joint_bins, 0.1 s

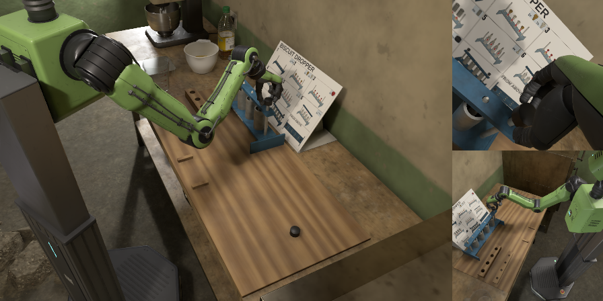R joints 30 17 96 -92 16, 599 -314 228, -4 -9 -99, 93 -37 0, 34, tips 15 24 124, 25 72 125, 6 72 126, -10 43 56. Torso joints 887. Base. Camera -378 -855 969, 60 45 -66, 60 -80 0

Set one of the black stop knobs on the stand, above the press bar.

128 128 128 128 128 107 128 128 128 128 128 128 128 128 128 128 128 130 128 128 128 128
